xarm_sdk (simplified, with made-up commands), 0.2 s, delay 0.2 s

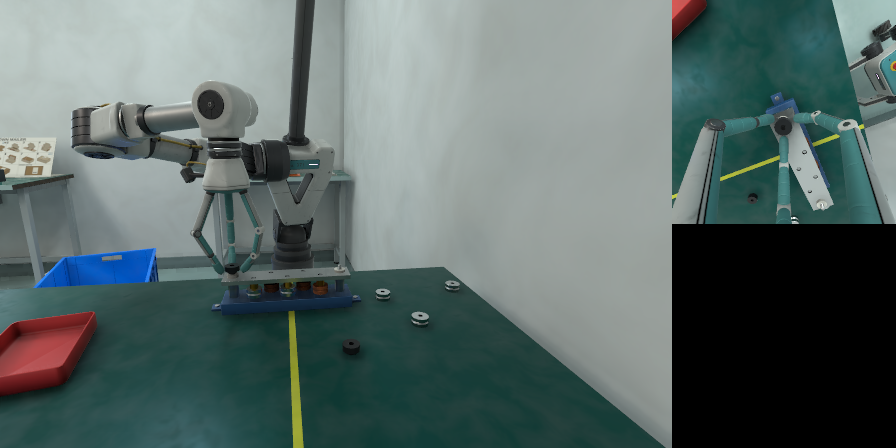R 609 -284 88, 0 0 -100, -38 92 0, 35, tips 0 -24 199, 21 11 200, -20 12 199. Base. Camera 1295 -349 329, -90 37 -24, 38 93 0
arm.set_servo_cartesian([609.2, -284.3, 88.0, 180.0, -0.3, -157.5])
arm.set_gripper_position(168)
arm.move_thumb(0.0, -23.6, 199.3)
arm.move_index(21.2, 11.3, 199.9)
arm.move_middle(-20.5, 11.6, 199.3)
base.move(0.0, 0.0, 0.0)

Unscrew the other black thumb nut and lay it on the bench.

arm.set_servo_cartesian([609.2, -284.1, 88.2, 180.0, -0.2, -221.2])
arm.set_gripper_position(167)
arm.move_thumb(0.0, -23.3, 199.3)
arm.move_index(21.8, 10.9, 199.8)
arm.move_middle(-20.0, 11.3, 199.1)
